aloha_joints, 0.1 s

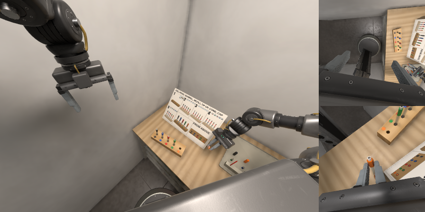R joints 41 78 -75 108 -51 14 17, 315 -394 141, -7 56 -83, 99 11 0, 15. L joints 138 17 -110 109 -68 46 -163, 431 119 543, -8 -2 -100, 25 -97 0, 110. Torso joints 894. Base. Camera 128 -20 791, 67 -17 -72, -24 -97 0
[2.410, 0.305, -1.924, 1.910, -1.190, 0.808, -2.851, 1.00, 0.708, 1.369, -1.303, 1.893, -0.882, 0.249, 0.294, 0.13, 0.894, 0.000, 0.000, 0.000]

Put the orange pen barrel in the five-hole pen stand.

[2.410, 0.305, -1.924, 1.910, -1.190, 0.808, -2.851, 1.00, 0.592, 1.371, -1.283, 1.963, -0.603, 0.232, 0.527, 0.08, 0.894, 0.000, 0.000, 0.000]
